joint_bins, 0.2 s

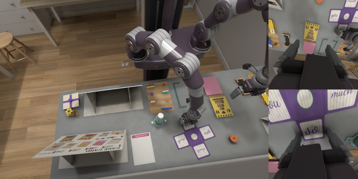R joints -35 61 24 70 1 25 25, 427 69 17, 0 1 -100, 16 -99 -1, 94. L joints 19 20 10 113 0 37 -19, 399 306 268, 0 0 -100, 0 -100 0, 94. Torso joints 815. Base. Camera 668 -259 1005, -47 2 -88, 14 99 -5

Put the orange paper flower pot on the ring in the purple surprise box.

128 132 128 125 128 127 128 255 128 128 128 128 128 128 128 255 128 128 128 128
